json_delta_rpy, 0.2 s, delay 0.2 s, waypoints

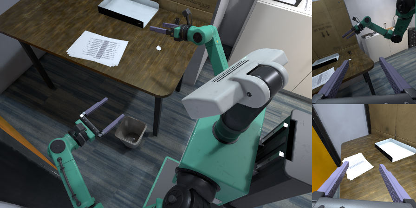R 449 -477 1022, 93 -23 -30, -31 -91 -28, 80. L 428 -24 969, -27 -96 -7, -94 28 -20, 80. Camera 135 284 1646, 20 -50 -84, -90 -42 4

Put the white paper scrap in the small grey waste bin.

{"right": {"position": {"x": 17.7, "y": -53.7, "z": -73.3}, "rotation": {"roll": 0.8, "pitch": 14.2, "yaw": -5.0}}, "left": {"position": {"x": -0.2, "y": 0.3, "z": -0.2}, "rotation": {"roll": 0.0, "pitch": -0.1, "yaw": 0.0}}}
